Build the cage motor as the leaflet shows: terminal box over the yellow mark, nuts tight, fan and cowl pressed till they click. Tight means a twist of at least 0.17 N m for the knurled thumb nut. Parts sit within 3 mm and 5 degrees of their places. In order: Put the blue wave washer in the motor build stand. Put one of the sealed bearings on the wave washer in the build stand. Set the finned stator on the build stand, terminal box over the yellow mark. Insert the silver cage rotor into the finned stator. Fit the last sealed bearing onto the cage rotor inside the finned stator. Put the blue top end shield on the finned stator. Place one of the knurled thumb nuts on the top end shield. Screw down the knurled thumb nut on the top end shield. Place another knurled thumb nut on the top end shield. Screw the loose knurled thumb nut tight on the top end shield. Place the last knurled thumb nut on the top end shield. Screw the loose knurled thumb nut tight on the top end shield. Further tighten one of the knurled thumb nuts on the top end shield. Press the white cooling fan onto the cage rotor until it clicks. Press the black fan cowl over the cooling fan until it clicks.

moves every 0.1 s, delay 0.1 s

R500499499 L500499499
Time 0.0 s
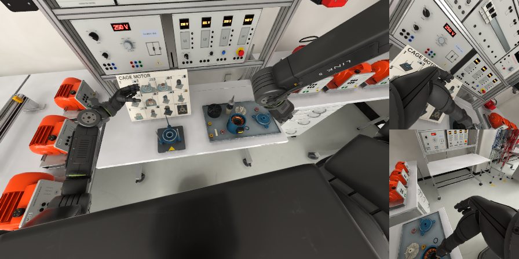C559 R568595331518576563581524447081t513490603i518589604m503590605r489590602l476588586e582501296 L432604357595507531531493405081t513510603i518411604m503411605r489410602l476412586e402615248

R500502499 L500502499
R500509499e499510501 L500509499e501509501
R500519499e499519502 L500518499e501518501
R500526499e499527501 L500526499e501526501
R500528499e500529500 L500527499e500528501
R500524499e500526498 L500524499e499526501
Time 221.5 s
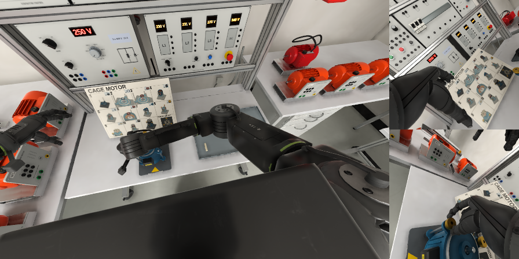C560 R432636297500600500412500548004t502528605i522552605m506538558r491534552l482533547e526590309 L388597306510591541479542412081t513510603i518411604m503410605r489410602l476412586e390592200

Rt511507498i494493497
Rt511508497i494493497
Rt511509497i495492497
hold
Rt505500500i498501500
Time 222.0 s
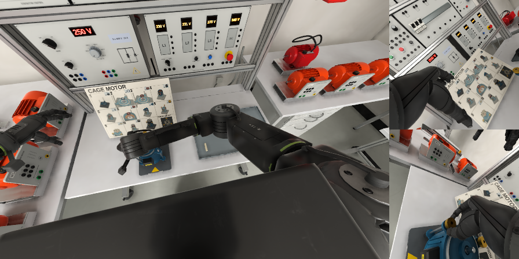C560 R433636298500600500412500548010t510524605i513555605m506538558r491534552l482533547e526590309 L388597306510591541479542412081t513510603i518411604m503410605r489410602l476412586e390592200

Rt503498500i499503500
Rt502496500i499505500
Rt500497500i501504500
Rt493499500i506502500
Rt487503500i511497500
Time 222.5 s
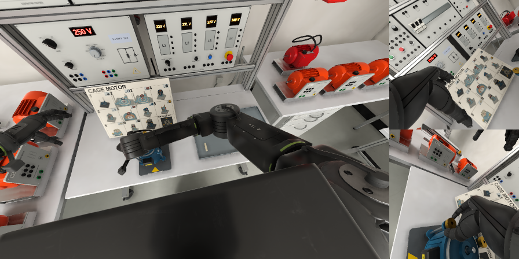C560 R432636297500600500412500548017t511520605i514560605m506538558r491534552l482533547e526590309 L388597306510591541479542412081t513510603i518411604m503410605r489410602l476412586e390592200

Rt485507499i513493500
Rt491508499i509492500
Rt499509499i502492499
Rt506510500i496490498
R501500499t509510499i494489497
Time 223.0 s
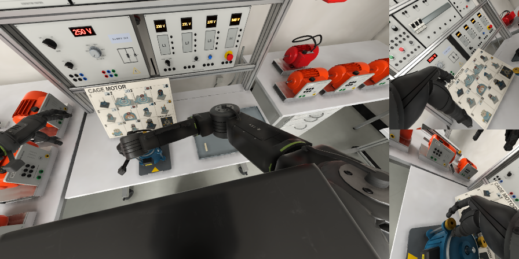C560 R432636297500600500412500548002t499529604i525550605m506538558r491534552l482533547e526590309 L388597306510591541479542412081t513510603i518411604m503410605r489410602l476412586e390592200

Rt509506500i495493498
Rt509506500
Rt509505499i495494497
Rt510505499
Rt510505498i494494497
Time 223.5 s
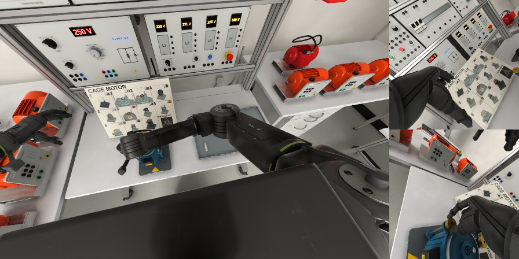C560 R432636297500600500412500548004t503529605i521552605m506538558r491534552l482533547e526590309 L388597306510591541479542412081t513510603i518411604m503410605r489410602l476412586e390592200

Rt510507497i494493497
Rt510508497i494493497
Rt509509497
Rt508510497i498491498
Rt504499500i499502500
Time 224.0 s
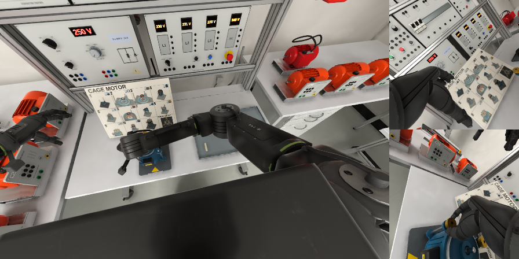C560 R432637297500600500412500548010t511524605i513555605m506538558r491534552l482533547e526590309 L388597306510591541479542412081t513510603i518411604m503410605r489410602l476412586e390592200

Rt503496500i499505500
Rt501496500
Rt496497500i503503500
Rt489501500i509499500
Rt485505500i513495500
